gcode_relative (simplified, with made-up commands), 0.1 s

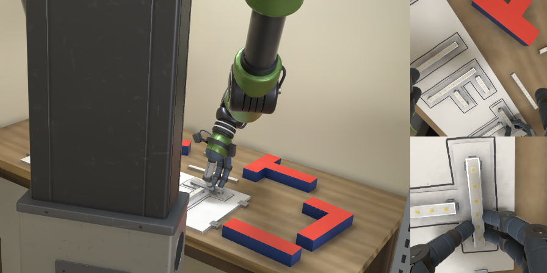R 549 -88 33, 6 4 -100, 93 -37 5, 8, tips 0 -13 145, 12 13 146, -12 12 146. L 650 142 206, 16 -5 -99, 48 -87 12, 126, tips 0 75 145, 12 -74 147, -12 -74 147. Base. Camera -989 -280 796, 92 14 -38, 18 -98 7

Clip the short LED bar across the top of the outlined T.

T1 G91 G1 X0.0 Y0.0 Z0.0 A-0.3 B0.1 C0.0 S0.0
